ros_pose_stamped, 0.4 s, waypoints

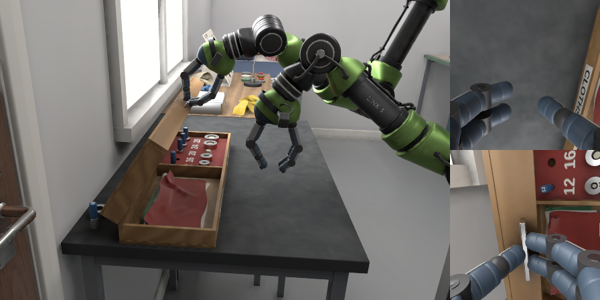R 691 -46 228, 53 0 -85, -85 1 -53, 0, tips 0 -8 145, 12 9 146, -12 8 147. L 497 132 142, 0 0 -100, 100 -1 0, 23, tips 0 21 145, 12 -19 147, -12 -19 147. Base. Camera 571 896 464, 3 -93 -36, -100 -5 3
right_pose: {position: {x: 0.6911, y: -0.0457, z: 0.2277}, orientation: {x: -0.677, y: 0.682, z: -0.195, w: 0.197}}
right_gripper: {position: 0.0000}
right_thumb: {thumb_x: 0.0000, thumb_y: -0.0083, thumb_z: 0.1445}
right_index: {index_x: 0.0115, index_y: 0.0086, index_z: 0.1462}
right_middle: {middle_x: -0.0115, middle_y: 0.0084, middle_z: 0.1465}
left_pose: {position: {x: 0.4969, y: 0.1320, z: 0.1418}, orientation: {x: -0.710, y: -0.704, z: 0.001, w: 0.001}}
left_gripper: {position: 0.0228}
left_thumb: {thumb_x: 0.0000, thumb_y: 0.0206, thumb_z: 0.1451}
left_index: {index_x: 0.0115, index_y: -0.0193, index_z: 0.1470}
left_middle: {middle_x: -0.0115, middle_y: -0.0193, middle_z: 0.1471}
base: {forward: 0.0000, left: 0.0000, turn_left: 0.000}

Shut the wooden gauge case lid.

right_pose: {position: {x: 0.6594, y: -0.0456, z: 0.2086}, orientation: {x: -0.663, y: 0.668, z: -0.238, w: 0.239}}
right_thumb: {thumb_x: 0.0000, thumb_y: 0.0055, thumb_z: 0.1379}
right_index: {index_x: 0.0115, index_y: -0.0018, index_z: 0.1415}
right_middle: {middle_x: -0.0115, middle_y: -0.0032, middle_z: 0.1412}
left_pose: {position: {x: 0.4967, y: 0.1319, z: 0.1420}, orientation: {x: -0.710, y: -0.704, z: 0.000, w: 0.001}}
left_gripper: {position: 0.0229}
left_thumb: {thumb_x: 0.0000, thumb_y: 0.0206, thumb_z: 0.1452}
left_middle: {middle_x: -0.0115, middle_y: -0.0192, middle_z: 0.1471}
base: {forward: 0.0000, left: 0.0001, turn_left: 0.000}
